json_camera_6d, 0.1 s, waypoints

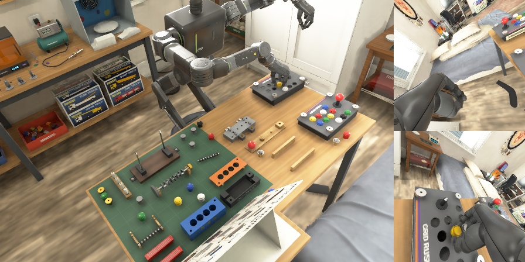R 408 -237 1419, 10 70 70, 99 0 -14, 14, tips 15 27 125, 15 67 126, 7 44 65, -10 42 58, -22 41 52. L 570 -558 1535, 10 71 70, -84 -32 44, 0, tips 12 -44 121, 24 -47 125, 7 -54 126, -10 -42 61, -22 -40 55. Base. Camera 1735, -10 -70 -70
{"right": {"position": [0.408, -0.237, 1.419], "rotation": [0.097, -0.711, 0.696, 0.990, -0.004, -0.142], "gripper": 0.014, "thumb": [0.015, 0.027, 0.125], "index": [0.015, 0.067, 0.126], "middle": [0.007, 0.044, 0.065], "ring": [-0.010, 0.042, 0.058], "little": [-0.022, 0.041, 0.052]}, "left": {"position": [0.570, -0.558, 1.535], "rotation": [-0.537, 0.629, -0.563, -0.838, -0.319, 0.443], "gripper": 0.000, "thumb": [0.012, -0.044, 0.121], "index": [0.024, -0.047, 0.125], "middle": [0.007, -0.054, 0.126], "ring": [-0.010, -0.042, 0.061], "little": [-0.022, -0.040, 0.055]}, "base": [0.000, 0.000, 0.000]}

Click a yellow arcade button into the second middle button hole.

{"right": {"position": [0.408, -0.238, 1.418], "rotation": [0.097, -0.711, 0.696, 0.990, -0.004, -0.142], "gripper": 0.017, "thumb": [0.015, 0.025, 0.125], "index": [0.015, 0.069, 0.126], "middle": [0.007, 0.044, 0.066], "ring": [-0.010, 0.042, 0.058], "little": [-0.021, 0.041, 0.052]}, "left": {"position": [0.570, -0.558, 1.535], "rotation": [-0.537, 0.628, -0.563, -0.838, -0.319, 0.443], "gripper": 0.000, "thumb": [0.012, -0.043, 0.121], "index": [0.024, -0.048, 0.125], "middle": [0.006, -0.051, 0.124], "ring": [-0.010, -0.042, 0.061], "little": [-0.021, -0.040, 0.054]}, "base": [0.000, 0.000, 0.000]}
